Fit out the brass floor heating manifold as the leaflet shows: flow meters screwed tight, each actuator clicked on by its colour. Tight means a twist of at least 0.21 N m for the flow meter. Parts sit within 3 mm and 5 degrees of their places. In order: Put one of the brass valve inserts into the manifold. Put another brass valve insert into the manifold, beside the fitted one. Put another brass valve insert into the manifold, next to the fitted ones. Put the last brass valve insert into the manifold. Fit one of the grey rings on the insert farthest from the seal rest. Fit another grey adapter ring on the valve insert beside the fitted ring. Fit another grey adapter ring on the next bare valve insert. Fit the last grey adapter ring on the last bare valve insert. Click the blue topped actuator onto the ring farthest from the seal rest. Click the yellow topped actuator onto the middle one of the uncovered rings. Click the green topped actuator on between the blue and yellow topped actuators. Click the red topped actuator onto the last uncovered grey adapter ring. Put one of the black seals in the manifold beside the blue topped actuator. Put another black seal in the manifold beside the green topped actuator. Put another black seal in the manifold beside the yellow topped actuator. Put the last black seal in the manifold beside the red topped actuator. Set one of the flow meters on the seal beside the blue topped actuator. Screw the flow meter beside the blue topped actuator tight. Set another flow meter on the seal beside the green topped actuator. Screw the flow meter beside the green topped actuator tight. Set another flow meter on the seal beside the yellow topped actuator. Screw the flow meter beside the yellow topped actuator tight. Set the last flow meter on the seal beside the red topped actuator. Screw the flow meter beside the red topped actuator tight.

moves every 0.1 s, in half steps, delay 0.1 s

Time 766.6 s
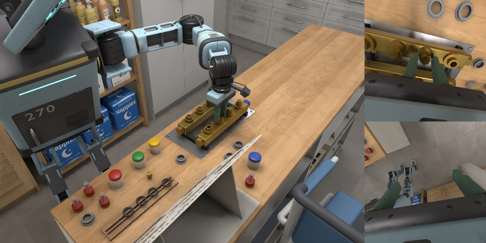C540 R339608336499600500420500440110e276560379 L530670447500600500433500426028e506615520

L494452494500510500500
L472456476500512500500
L447476455500514502504
L429494441500518500500e519486458
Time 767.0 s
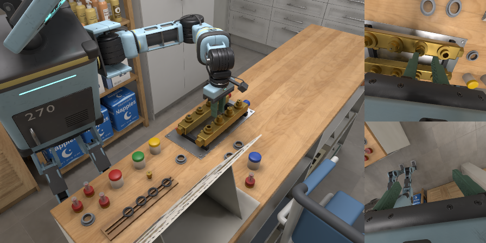C540 R339608336499600500420500440110e276560379 L522662440500600500426500433032e508613517

L419506433502518500500e521480446
L415510431500518500500
L415510429500520500500
L415512429500520502500
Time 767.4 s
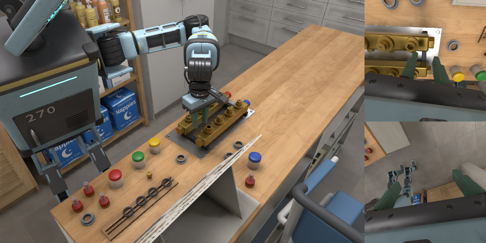C540 R339608336499600500420500440110e276561379 L506664427501600500418501443032e512610503

L415514429500520502500
L415512431500520502500e509486412
L415512429498518500500e503484406
L415512429498518500500e498488402
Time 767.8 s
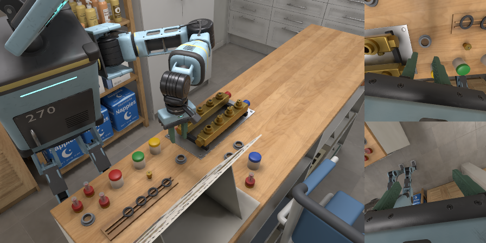C540 R339608336499600500420500440110e276561379 L488666412500600500410500456032e514607483

L415512431500520500500e490490396
L419518433500520500500
L429524439500518500500
L453530461498514502500
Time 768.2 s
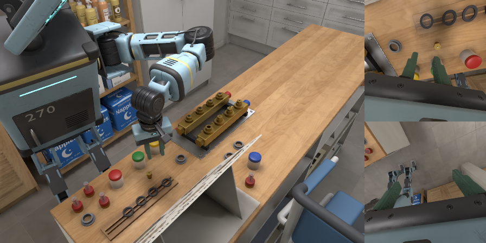C540 R339608336499600500420500440110e276561379 L469671396500600501404501471032e511606461

L478532482498508502500
L494524496500504500500
L498512498
hold
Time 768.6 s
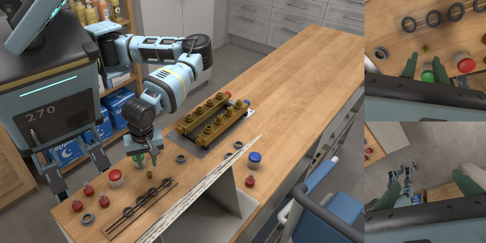C540 R339608336499600500420500440110e276561379 L468675395500600501404500473032e510609457

hold
hold
hold
L500520502
L500540502
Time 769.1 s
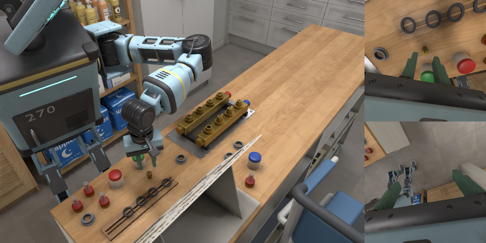C540 R339608336499600500420500440110e276561379 L468676395500600500404500473032e510610457

L500540504
L502530502
L502524500e500506498
L500522500
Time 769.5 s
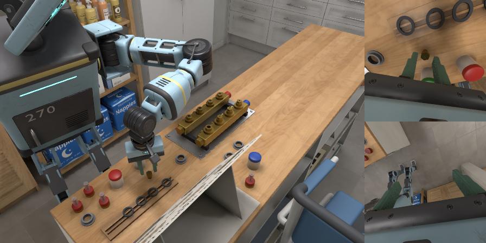C540 R339608336499600500420500440110e276561379 L468684395500600500404500473032e510613457

L500514500
L500506500
hold
L500500500500502500468
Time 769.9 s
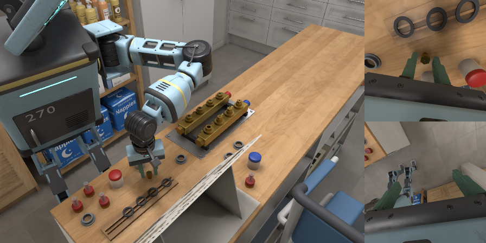C540 R339608336499600500420500440110e276561379 L468686395500600500404500473032e510614456

hold
hold
hold
hold
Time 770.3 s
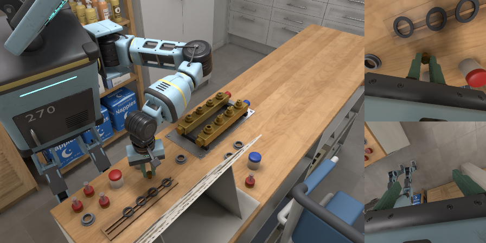C540 R339608336499600500420500440110e276561379 L468686395500600500403500474017e510614456

hold
L516476512500506500500
L536452529500512500500
L557444545498518502500
L573452557500520502500
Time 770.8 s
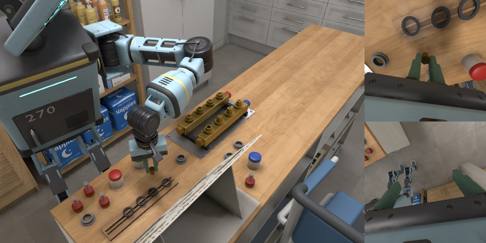C540 R339608336499600500420500440110e276561379 L473680399500600500402500480017e512611467

L581460561500520500500e512484600
L579466561502522500500
L569474555502518500500
L561478547502516500500
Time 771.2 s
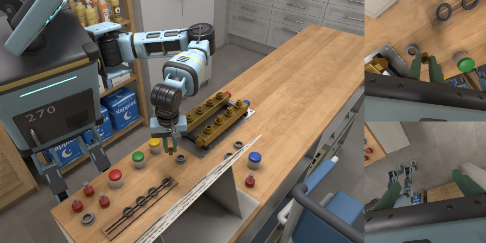C540 R339608336499600500420500440110e276561379 L490671412499600500400499496017e514609487

L567478551500516498500
L577476557500518498500
L583474563500520500500
L581476563500522500500
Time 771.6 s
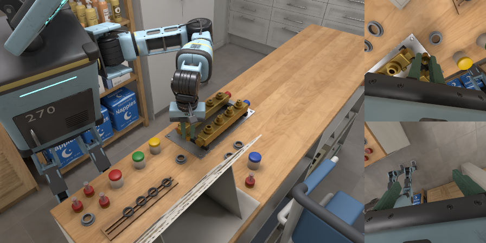C540 R339608336499600500420500440110e276561379 L505666424500600500400500509017e512611502

L569484555500518500500
L551492541502514500500
L530498522
L512500508
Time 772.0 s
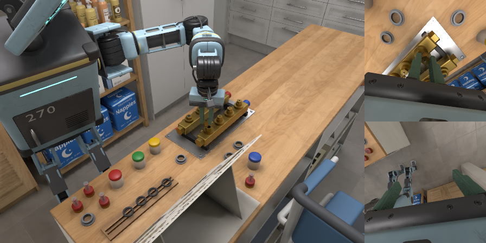C540 R339608336499600500420500440110e276561379 L518663435499600500402499521017e510612511

L504500502
hold
hold
hold
L500506498e500496502
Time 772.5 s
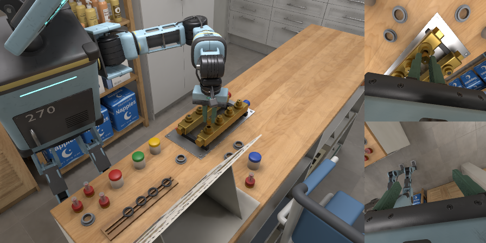C540 R339608336499600500420500440110e276561379 L519663435500600500402500521017e510612511

L500512498e500496502
L500518498e500500502
L500522500500502500500e500504502
L500522500
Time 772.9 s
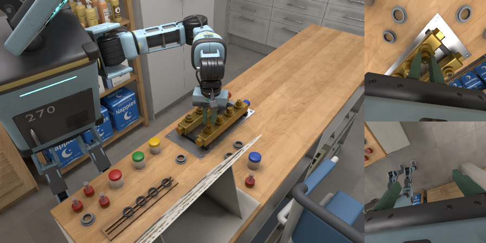C540 R339608336499600500420500440110e276561379 L519666435500600501402499521017e510612511

L500522500
L500514500
hold
hold
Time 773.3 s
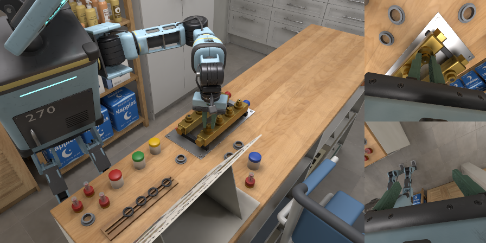C540 R339608336499600500420500440110e276561379 L519670435500600500402500522017e510613511

L500502500500500500511
hold
hold
hold
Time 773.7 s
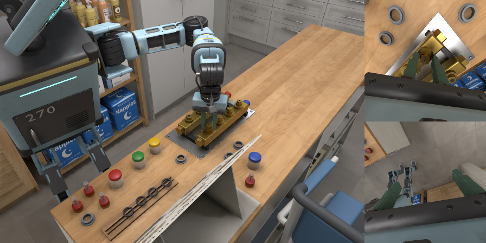C540 R339608336499600500420500440110e276561379 L519670435500600500402500522028e510613511

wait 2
L506468500500490500500
L516438498500482500500
L534442493500478500500
L552470491500478500516
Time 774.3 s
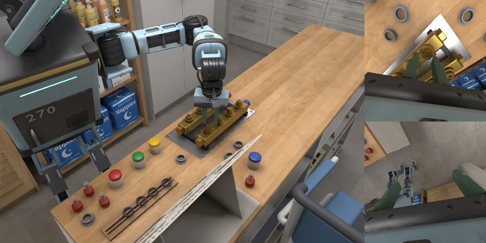C540 R339608336499600500420500440110e276561379 L523661434500600500401500511028e510611510

L564500489500480500500
L566524489500480500500
L572544489500476498500
L574556489500474498500
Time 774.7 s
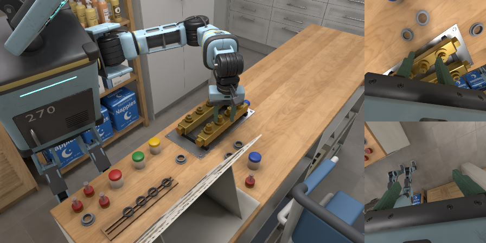C540 R339608336499600500420500440110e276561379 L535663432499600500400499497044e512611504

L560558491500478498500e506506472
L540552493500482498500e504504478
L520532496500488498500
L508514500
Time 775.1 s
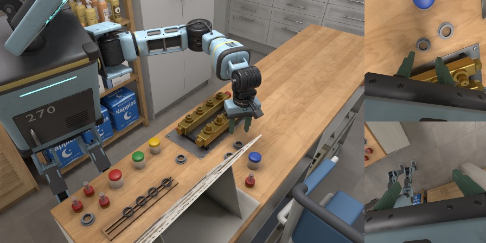C540 R339608336499600500420500440110e276561379 L547675431500600500402500481044e513613499

hold
hold
hold
L500528498
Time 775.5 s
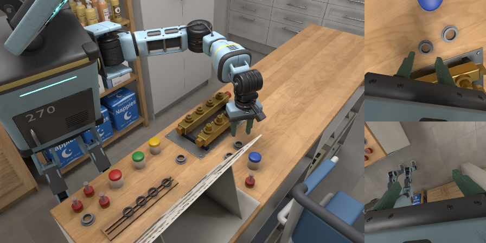C540 R339608336499600500420500440110e276561379 L547675431500600500402500480044e513613499

L498554498
L500556500
L502542500
L500534500
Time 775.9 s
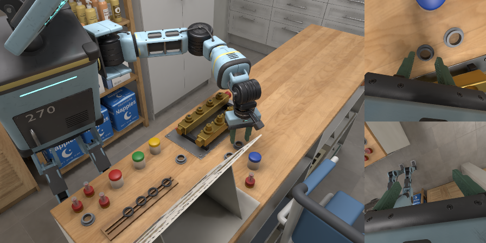C540 R339608336499600500420500440110e276561379 L547686430500600500402500480044e513616497

L500528500
L500516500
hold
hold
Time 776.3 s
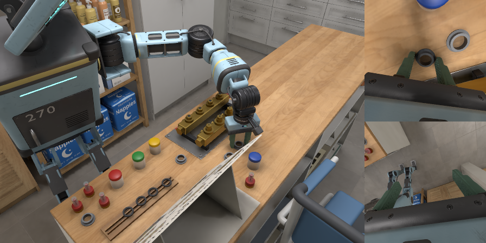C540 R339608336499600500420500440110e276561379 L547690430500600500402500480044e513617497

L500500500500500500460
L500500500500500500460
L500500500500500500463
hold
hold
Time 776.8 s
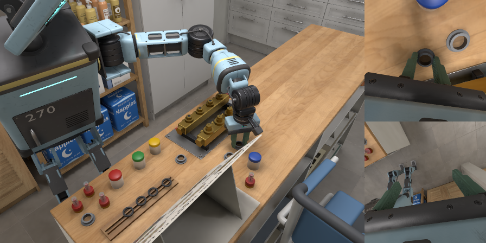C540 R339608336499600500420500440110e276561379 L547690430500600500402500480032e513617497

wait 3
L500468504
L500432510500496500500
L504412526498494500500
L505412546500494502500
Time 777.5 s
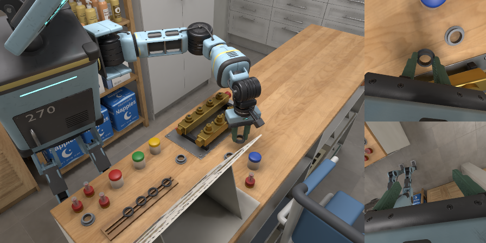C540 R339608336499600500420500440110e276561379 L548678433501600500402500478032e513615501

L509424568500494502500
L509444582502494500500
L509464580502494500500
L507478574
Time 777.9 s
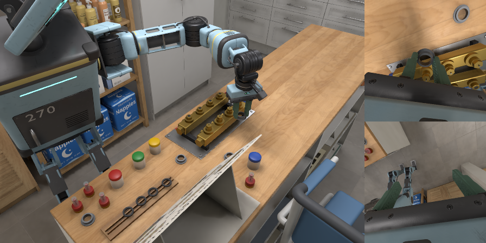C540 R339608336499600500420500440110e276561379 L549664451500600500404500473032e509614514

L509484580500496500500
L511488590500494500500
L509500578
L505510554500496500500
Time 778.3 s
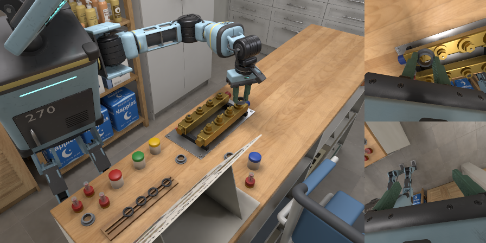C540 R339608336499600500420500440110e276561379 L551662467500600500404500471032e503616526

L504510528
L502504512
hold
hold
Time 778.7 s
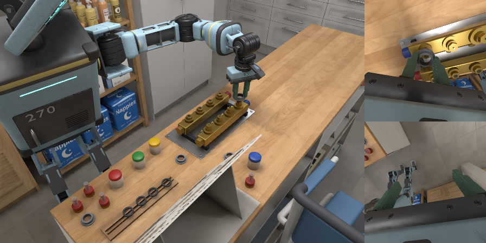C540 R339608336499600500420500440110e276561379 L552664471500600500405500469032e501617529

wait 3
L500508500
L500514500
L500518500
L500520500
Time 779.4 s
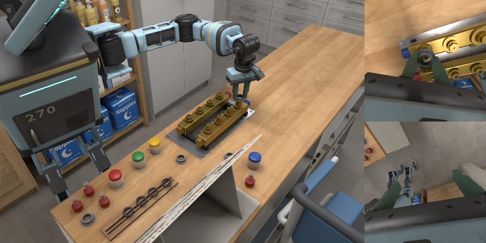C540 R339608336499600500420500440110e276561379 L552666471500600500405500469032e501617529

L500522500
L500522500
L500520500
L500518500
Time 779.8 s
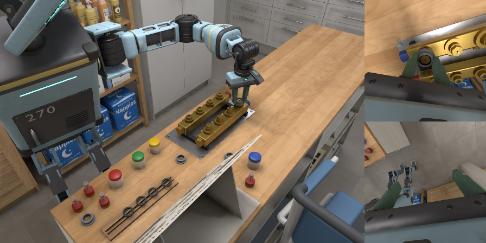C540 R339608336499600500420500440110e276561379 L552670471500600500405500469032e501617529

L500512500
hold
hold
L500502502500500502511
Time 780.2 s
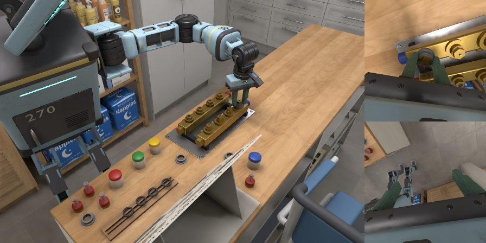C540 R339608336499600500420500440110e276561379 L552672471500600500405500469032e501618529

hold
L500502500
hold
hold
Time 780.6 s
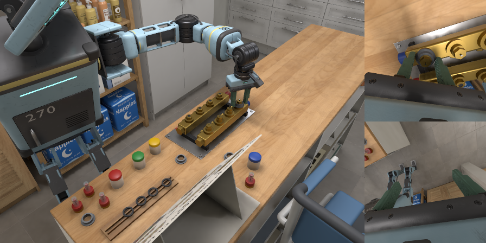C540 R339608336499600500420500440110e276561379 L552672471500600500405500469043e501618529

hold
L496470488500498500500
L492442470500496500500
L485440440500494500500
L477456414502494500500
